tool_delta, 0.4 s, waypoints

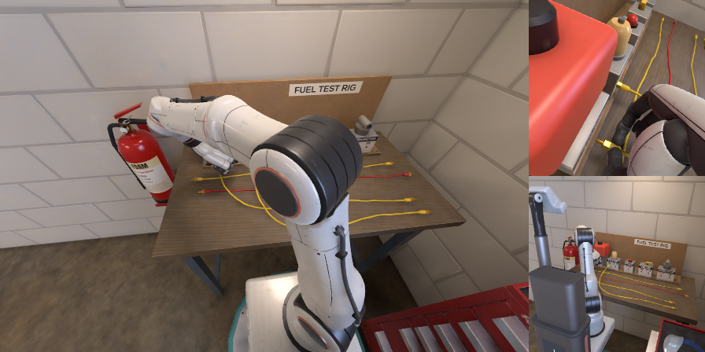R -174 502 522, -23 94 24, 97 21 9, 0, tips 26 52 155, 28 78 157, 9 64 88, -14 62 78, -32 59 72. Base. Camera 1407, 0 73 68, 100 0 0

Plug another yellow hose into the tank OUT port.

R508499503500493502500t503515492i502486492m500500501r500500501l501500500 B500500500
